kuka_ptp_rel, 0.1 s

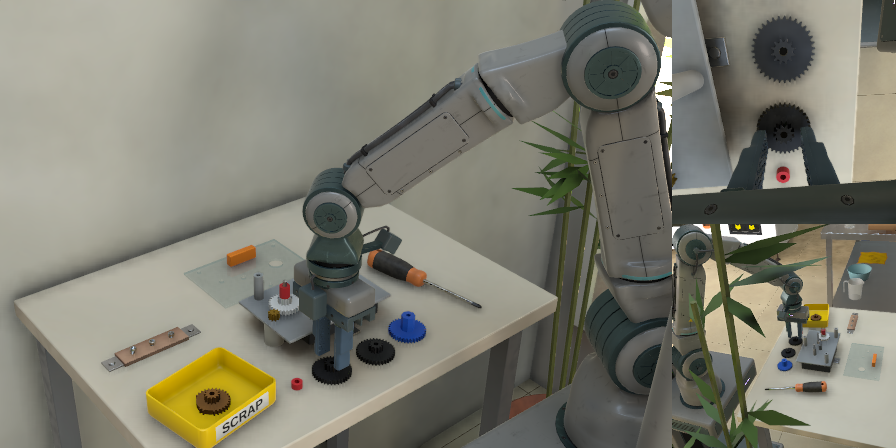R joints -58 11 -13 122 4 48 131, 327 284 885, -1 0 -100, -100 -5 1, 30. Torso joints 398. Camera -422 875 1617, 68 -54 -49, -61 -79 2

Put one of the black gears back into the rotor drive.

PTP_REL {A1 0.12, A2 0.34, A3 0.03, A4 0.27, A5 0.13, A6 -0.61, A7 -0.20}
